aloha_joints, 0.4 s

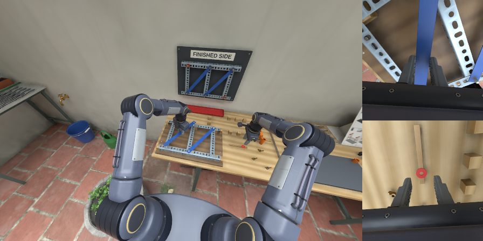R joints 15 59 2 61 -26 58 -90, 607 -332 879, 0 0 -100, 100 -1 0, 38. L joints -4 60 6 72 -31 55 -8, 583 124 896, 0 0 -100, -56 -83 1, 24. Torso joints 580. Base. Camera 53 15 1594, 67 14 -73, 20 -98 0
[-0.070, 1.040, 0.105, 1.259, -0.537, 0.963, -0.134, 0.22, 0.258, 1.029, 0.044, 1.065, -0.453, 1.011, -1.562, 0.35, 0.580, 0.000, 0.000, 0.000]

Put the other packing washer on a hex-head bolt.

[-0.072, 1.064, 0.097, 1.246, -0.543, 0.957, -0.130, 0.00, 0.285, 1.072, 0.038, 1.060, -0.460, 0.965, -1.572, 0.35, 0.580, 0.000, 0.000, 0.000]
